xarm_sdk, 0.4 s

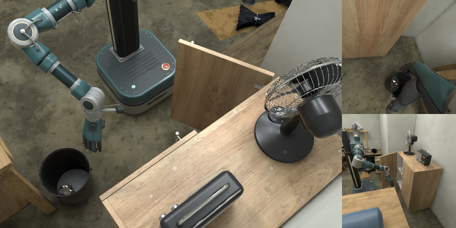R 406 -452 574, -19 17 -97, 69 -68 -25, 96, tips 15 -12 123, 21 106 124, 4 106 125, -13 107 122, -28 104 102. Camera 1000 -625 1973, -32 30 -90, 61 79 5
arm.set_servo_cartesian([406.4, -451.8, 574.4, -165.4, 0.4, 45.6])
arm.set_gripper_position(850)
arm.move_thumb(14.7, -12.3, 122.9)
arm.move_index(21.3, 106.1, 124.1)
arm.move_middle(3.8, 106.2, 125.4)
arm.move_ring(-12.8, 106.7, 121.7)
arm.move_little(-28.1, 104.3, 101.9)

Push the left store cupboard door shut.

arm.set_servo_cartesian([410.5, -371.4, 639.3, -163.4, -0.3, 54.2])
arm.move_thumb(14.7, -12.7, 123.3)
arm.move_index(21.2, 106.3, 124.0)
arm.move_middle(3.9, 106.4, 125.4)
arm.move_ring(-12.8, 106.9, 121.7)
arm.move_little(-28.0, 103.6, 102.6)
